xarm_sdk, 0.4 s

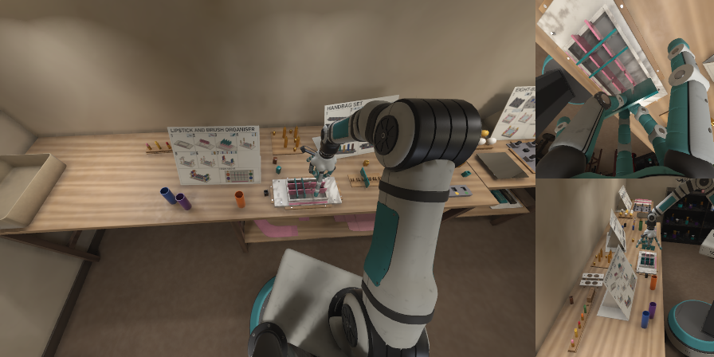R 563 181 943, 0 -1 -100, 42 -91 1, 2, tips 0 -8 146, 92 -30 144, 7 7 148, -6 7 148, -100 -33 140. Base. Camera 8 214 1676, 52 20 -83, 36 -93 0
arm.set_servo_cartesian([562.9, 181.4, 943.2, 179.4, 0.3, 24.9])
arm.set_gripper_position(11)
arm.move_thumb(0.0, -8.3, 146.2)
arm.move_index(92.0, -30.1, 144.2)
arm.move_middle(6.6, 7.4, 147.6)
arm.move_ring(-5.8, 6.9, 147.8)
arm.move_little(-99.7, -32.6, 140.1)
base.move(0.0, 0.0, 0.0)

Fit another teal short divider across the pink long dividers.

arm.set_servo_cartesian([551.4, 198.7, 913.2, 179.9, 0.4, 24.9])
arm.set_gripper_position(0)
arm.move_thumb(0.0, -0.6, 141.7)
arm.move_index(91.6, -30.1, 144.4)
arm.move_middle(0.4, -0.3, 142.3)
arm.move_ring(0.8, -1.2, 141.9)
arm.move_little(-99.6, -32.5, 140.6)
